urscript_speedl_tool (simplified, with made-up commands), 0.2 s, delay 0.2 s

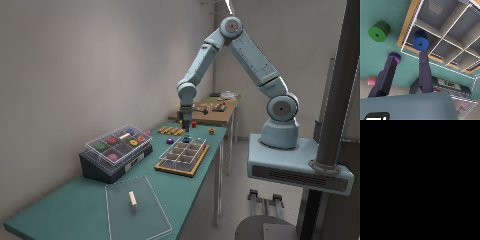R 27 275 818, 0 100 0, 31 0 -95, 41. Camera 375, -1 27 96, 100 3 0

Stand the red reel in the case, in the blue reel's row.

speedl(in_tool([0.123, -0.213, -0.003, 0.00, 0.00, 0.00]), a=5)
rq_move(100)
